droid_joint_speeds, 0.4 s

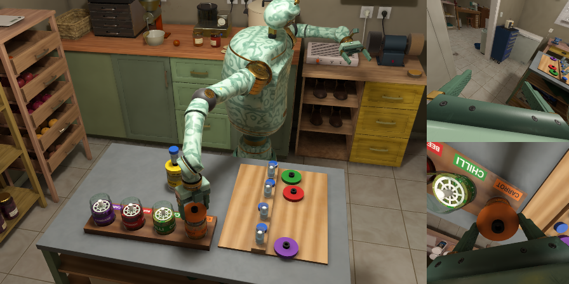R joints 71 114 -101 50 146 -85 -9, 43 -807 133, 0 0 -100, 59 81 0, 83. L joints -44 73 52 114 -57 54 -76, 433 376 265, 61 -72 -34, -76 -65 1, 110. Torso joints 340. Base. Camera 527 -1673 1125, -34 74 -58, 92 40 -3

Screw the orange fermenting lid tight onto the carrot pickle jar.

[0.07, 0.01, -0.01, 0.01, -0.06, -0.01, 1.93, 0.34, 0.00, 0.00, 0.00, 0.00, 0.00, 0.00, 0.00, 0.00, 0.002, 0.000, 0.000, 0.000]
